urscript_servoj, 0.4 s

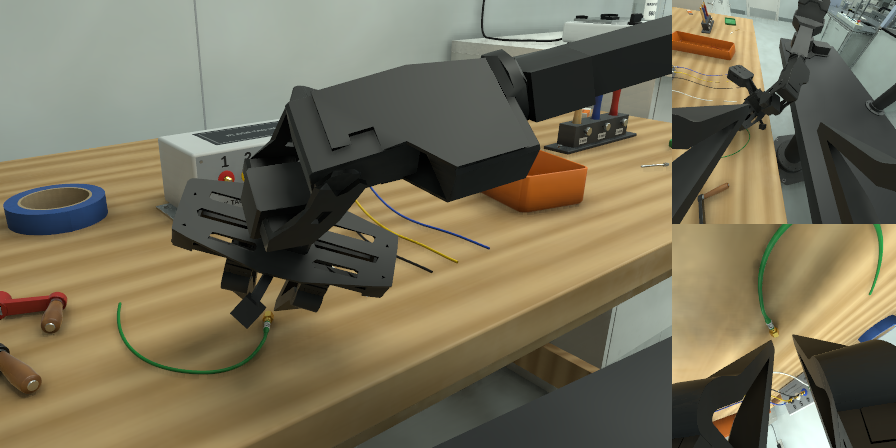R joints 71 61 43 -43 72 118, 387 59 30, 65 -10 -75, 46 83 30, 19. L joints 16 -11 118 62 80 74, 298 220 276, -20 -84 -50, -97 25 -3, 66. Camera -16 230 264, 80 -47 -37, -51 -86 -1
servoj([1.2309, 1.0574, 0.7550, -0.7448, 1.2620, 2.0533]) # right
rq_move(182) # right
servoj([0.2734, -0.1892, 2.0563, 1.0758, 1.3894, 1.2939]) # left
rq_move(0) # left

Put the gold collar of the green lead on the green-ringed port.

servoj([1.2296, 1.0626, 0.7490, -0.7396, 1.2617, 2.0510]) # right
rq_move(194) # right
